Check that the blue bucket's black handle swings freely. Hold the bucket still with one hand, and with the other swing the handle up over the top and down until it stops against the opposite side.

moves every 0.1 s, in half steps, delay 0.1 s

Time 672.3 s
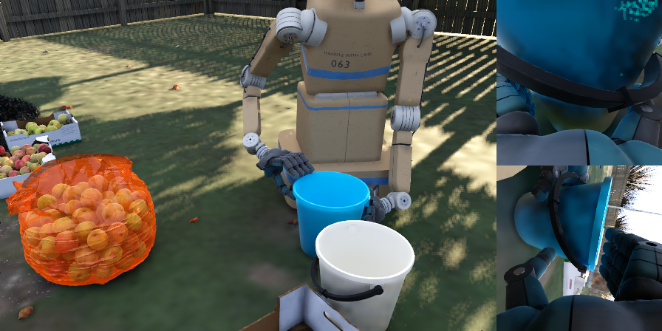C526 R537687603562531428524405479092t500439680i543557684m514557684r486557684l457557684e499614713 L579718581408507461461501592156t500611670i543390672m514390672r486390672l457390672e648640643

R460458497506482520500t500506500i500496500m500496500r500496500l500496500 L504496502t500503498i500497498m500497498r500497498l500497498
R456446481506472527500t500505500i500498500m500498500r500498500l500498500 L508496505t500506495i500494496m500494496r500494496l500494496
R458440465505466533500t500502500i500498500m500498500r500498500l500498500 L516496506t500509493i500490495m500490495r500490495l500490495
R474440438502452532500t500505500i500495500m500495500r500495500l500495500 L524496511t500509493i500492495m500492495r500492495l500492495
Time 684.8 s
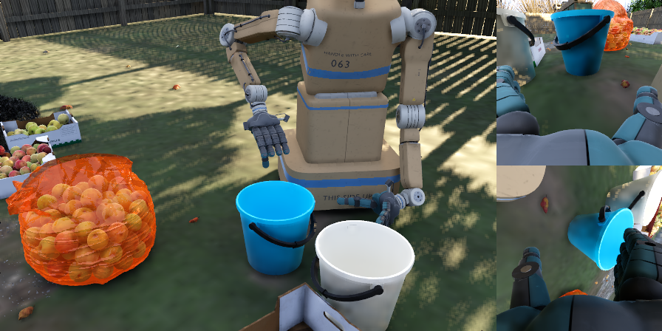C526 R513669623518578439516437424156t500404680i543593684m514593684r486593684l457593684e479572727 L595718587408507461461502592156t500623661i543378666m514378666r486378666l457378666e657642653

hold
hold
hold
hold
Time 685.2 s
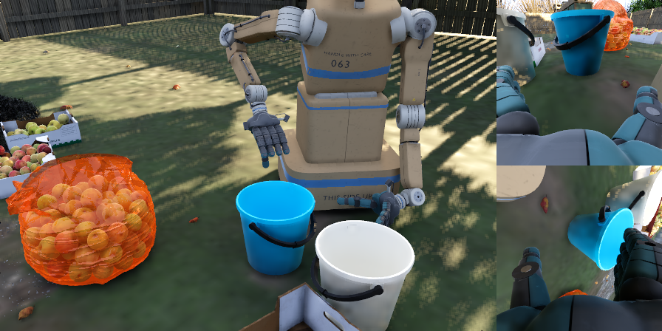C526 R513669623518578439516437424156t500404680i543593684m514593684r486593684l457593684e479572727 L595718587408507461461502592156t500623661i543378666m514378666r486378666l457378666e657642653

hold
hold
hold
hold
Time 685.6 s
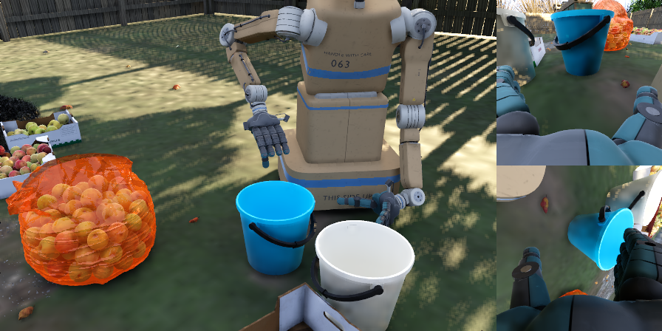C526 R513669623518578439516437424156t500404680i543593684m514593684r486593684l457593684e479572727 L595718587408507461461502592156t500623661i543378666m514378666r486378666l457378666e657642653

done
